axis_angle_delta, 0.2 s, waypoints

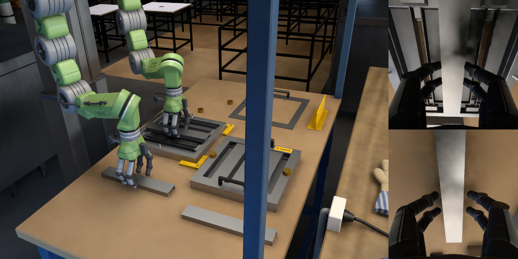R 400 -290 23, -1 0 -100, -2 100 0, 53, tips 18 -35 146, 18 35 146, -18 35 146, -18 -35 146. L 379 1 35, 1 -1 -100, -2 100 -1, 37, tips 18 26 146, 18 -27 146, -18 -27 146, -18 26 146. Base. Camera 1030 -998 709, -44 75 -49, 88 47 -5

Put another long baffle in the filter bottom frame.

right position: -0.1 0.1 -0.5; rotation: -0.05 -0.83 0.55 1.0; gripper: 5.3; thumb: 0.0 0.0 0.0; index: 0.0 -0.1 0.0; middle: 0.0 0.0 0.0; ring: 0.0 0.0 0.0
left position: 0.1 0.0 -0.5; rotation: -0.34 0.94 -0.08 0.3; gripper: 2.3; thumb: 0.0 -2.6 -1.1; index: 0.0 3.9 -1.7; middle: 0.0 4.0 -1.8; ring: 0.0 -3.8 -1.8
base: 0.0 0.1 0.0
